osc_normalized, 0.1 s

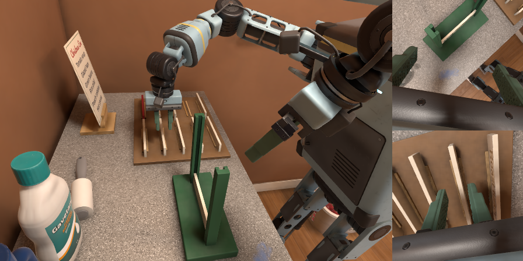R 536 -237 97, -1 0 -100, 100 -1 -1, 30. L 395 165 325, 27 -39 -88, -82 -58 1, 110. Base. Camera 603 456 550, -21 -80 -56, -98 21 7

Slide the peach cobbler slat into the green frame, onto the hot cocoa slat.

[0.007, -0.005, -0.008, 0.000, 0.000, 0.000, 0.46, 0.000, 0.000, 0.000, 0.000, 0.000, 0.000, -1.00, 0.000, 0.000, 0.000]
